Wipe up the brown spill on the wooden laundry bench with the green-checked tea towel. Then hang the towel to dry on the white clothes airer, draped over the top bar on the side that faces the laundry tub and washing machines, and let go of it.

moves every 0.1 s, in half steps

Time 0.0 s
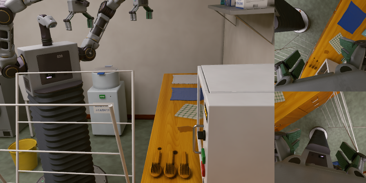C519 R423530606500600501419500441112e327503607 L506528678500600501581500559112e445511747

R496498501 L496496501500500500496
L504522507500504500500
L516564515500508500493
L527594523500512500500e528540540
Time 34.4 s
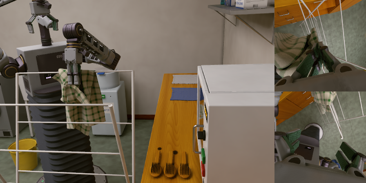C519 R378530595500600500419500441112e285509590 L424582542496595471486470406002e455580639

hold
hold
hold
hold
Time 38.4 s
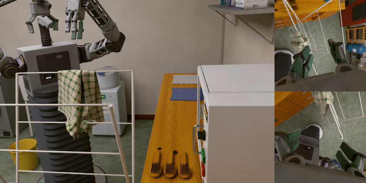C519 R378530595500600500419500441112e285509590 L427529560491582444487443419058e464555652

hold
hold
hold
hold
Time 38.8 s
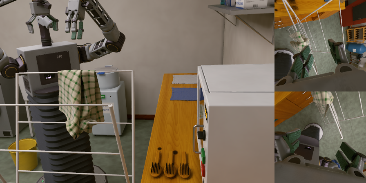C519 R378530595500600500419500441112e285509590 L427529560491582444487443419058e464555652

L499496504
hold
hold
hold
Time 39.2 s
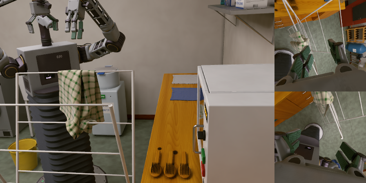C519 R378530595500600500419500441112e285509590 L427529560491582444487443419058e464555652

hold
hold
hold
hold
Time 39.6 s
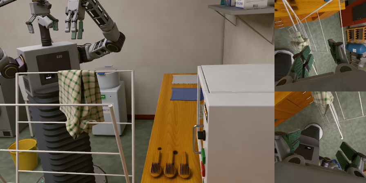C519 R378530595500600500419500441112e285509590 L427529560491582444487443419058e464555652

hold
hold
hold
hold
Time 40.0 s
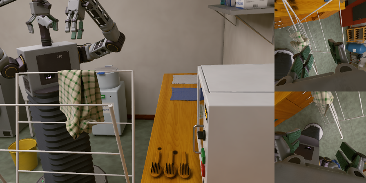C519 R378530595500600500419500441112e285509590 L427529560491582444487443419058e464555652

hold
hold
hold
hold
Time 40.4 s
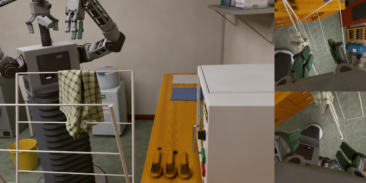C519 R378530595500600500419500441112e285509590 L427529560491582444487443419058e464555652

done
